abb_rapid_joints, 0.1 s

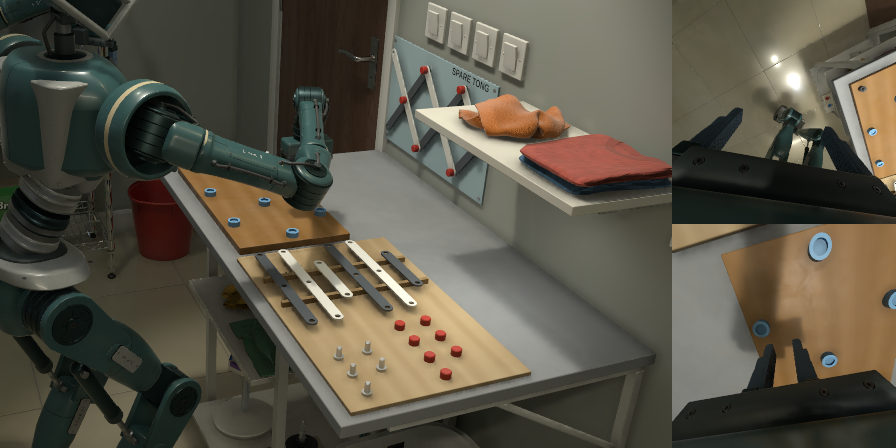R joints 63 36 -56 92 68 -106 160, 504 -206 81, 1 0 -100, -91 42 -1, 24. L joints 116 81 -89 120 -72 111 -113, 331 358 253, 0 0 -100, 42 -91 0, 110. Torso joints 323. Base. Camera -916 -1443 862, 71 57 -42, 65 -76 7
T_ROB_R: MoveAbsJ [62.8,36.4,-55.7,91.5,67.8,-106.3,160.0], vmax, fine, tool0;
T_ROB_R: g_MoveTo 24.5;
T_ROB_L: MoveAbsJ [116.3,80.8,-89.3,119.9,-72.3,110.7,-112.6], vmax, fine, tool0;
T_ROB_L: g_MoveTo 110.0;
Set_torso [323.2];
Set_base [0.0,0.0,0.0];

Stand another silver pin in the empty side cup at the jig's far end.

T_ROB_R: MoveAbsJ [58.6,45.6,-52.8,100.0,70.6,-106.2,159.3], vmax, fine, tool0;
T_ROB_L: MoveAbsJ [116.3,80.9,-89.3,120.0,-72.4,110.6,-112.6], vmax, fine, tool0;
Set_base [-0.1,0.0,0.0];
